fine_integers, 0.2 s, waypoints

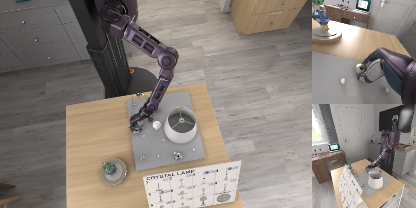R 246 -488 21, 12 -47 -88, -97 -25 0, 17, tips 13 19 104, 13 59 105, 5 37 61, -8 34 55, -18 33 49. Base. Camera 499 -845 1248, -14 40 -91, 96 27 -3
24610,-48824,2065,21908,-17066,5666,1654,1303,1861,10425,1304,5884,10500,541,3666,6119,-835,3384,5471,-1811,3297,4936,0,0,0

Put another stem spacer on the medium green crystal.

24631,-48806,2844,21905,-17064,5669,87,1378,3115,10144,1391,4812,10226,540,3664,5833,-835,3384,5231,-1755,3293,4827,1,-13,5
